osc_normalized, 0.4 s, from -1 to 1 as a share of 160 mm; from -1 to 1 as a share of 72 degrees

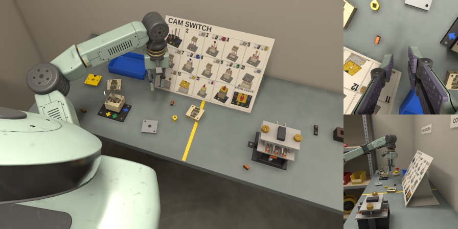R 719 -76 123, -4 -1 -100, -30 95 1, 24. Base. Camera 24 -224 885, 59 7 -80, 16 -99 2

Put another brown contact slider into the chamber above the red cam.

[0.113, -0.322, -0.384, 0.001, 0.009, -0.271, 0.67, 0.000, 0.000, 0.000]
